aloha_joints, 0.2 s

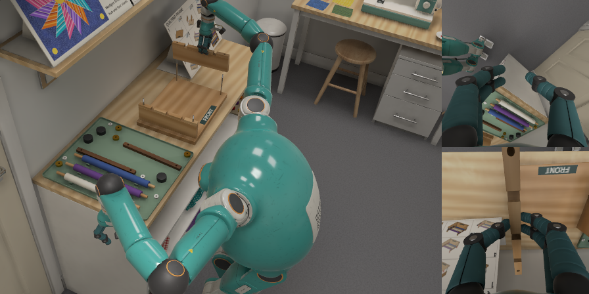R joints 113 110 -88 62 -78 102 74, 368 -682 243, 0 1 -100, 13 99 1, 12, tips 0 -15 145, 12 14 146, -12 14 147. L joints 149 107 -113 128 -68 92 76, 348 340 217, 0 0 -100, 87 50 -1, 33, tips 0 26 145, 12 -25 146, -12 -25 146. Torso joints 430. Base. Camera -52 1061 1403, 12 -70 -70, -96 -25 8
[2.603, 1.876, -1.966, 2.226, -1.179, 1.612, 1.323, 0.26, 0.000, 0.026, 0.145, 0.012, -0.025, 0.146, -0.012, -0.025, 0.146, 1.973, 1.925, -1.542, 1.082, -1.353, 1.776, 1.292, 0.09, 0.000, -0.015, 0.145, 0.012, 0.014, 0.146, -0.012, 0.014, 0.147, 0.430, 0.000, 0.000, 0.000]

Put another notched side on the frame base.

[2.603, 1.877, -1.966, 2.227, -1.180, 1.612, 1.323, 0.27, 0.000, 0.026, 0.145, 0.012, -0.025, 0.146, -0.012, -0.025, 0.146, 1.973, 1.935, -1.542, 1.099, -1.351, 1.764, 1.299, 0.00, 0.000, 0.009, 0.132, 0.012, -0.005, 0.138, -0.012, -0.005, 0.138, 0.430, 0.000, 0.000, 0.000]
